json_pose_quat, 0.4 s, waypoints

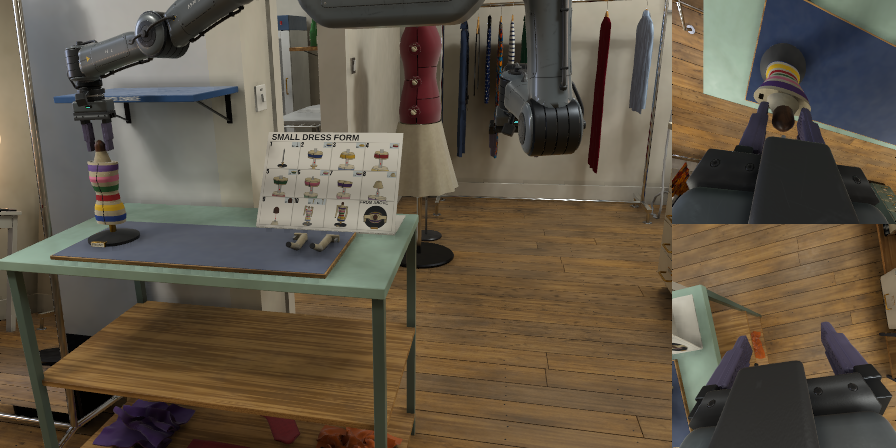R 429 -219 1048, 50 0 -87, 0 -100 0, 94. L 223 856 1078, 0 -2 -100, 19 -98 2, 40. Base. Camera -1108 -213 1327, 91 28 -30, 28 -96 -4
{"right": {"position": [0.429, -0.219, 1.048], "rotation": [0.001, 0.966, 0.000, 0.258], "gripper": 0.094}, "left": {"position": [0.223, 0.856, 1.078], "rotation": [0.009, 0.995, 0.096, -0.002], "gripper": 0.040}, "base": [0.000, 0.000, 0.000]}

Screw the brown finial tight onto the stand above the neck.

{"right": {"position": [0.429, -0.220, 1.048]}, "left": {"position": [0.222, 0.855, 1.079], "rotation": [0.010, 0.940, 0.341, 0.001], "gripper": 0.000}}
